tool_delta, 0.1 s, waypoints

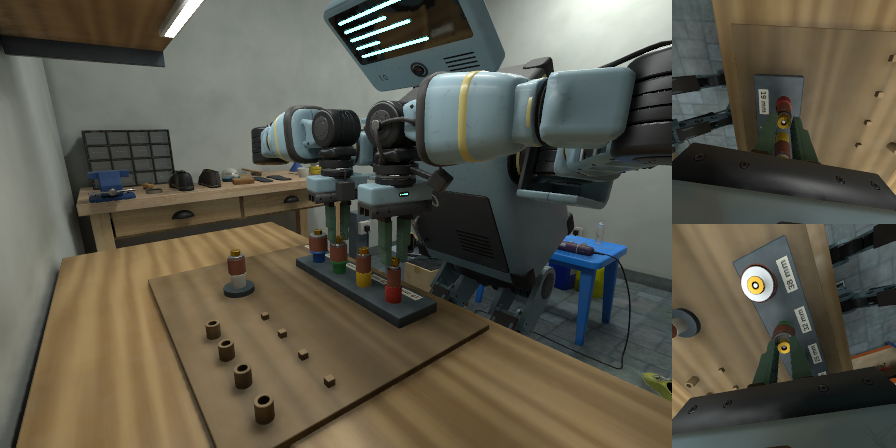R 0 197 667, 0 100 1, 90 0 43, 17. L 91 197 535, 0 100 0, -91 0 -41, 20. Base. Camera 308, -1 25 97, 100 3 0

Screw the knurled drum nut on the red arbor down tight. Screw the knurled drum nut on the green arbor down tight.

R501500500500500549493 L500500501500499508488 B500500500
